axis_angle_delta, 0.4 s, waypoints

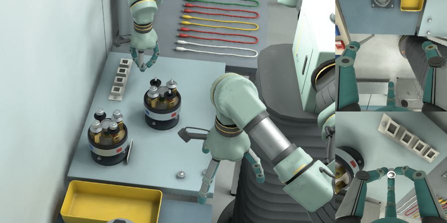R 558 -226 102, 0 0 -100, -10 -99 0, 18, tips 0 -16 146, 15 9 146, -14 8 146. L 329 412 329, 0 0 -100, 45 -89 0, 142, tips 0 82 147, 71 -41 147, -71 -41 147. Base. Camera 429 1178 1266, 2 -71 -70, -100 -5 2

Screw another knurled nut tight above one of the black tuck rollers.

right position: -2.3 5.5 5.2; rotation: 0.00 0.01 1.00 46.8; gripper: 0.3; thumb: 0.0 1.2 -0.6; index: -1.5 -0.8 -0.8; middle: 1.5 -0.9 -0.9
left position: 0.0 0.0 0.0
base: 0.0 0.0 0.0
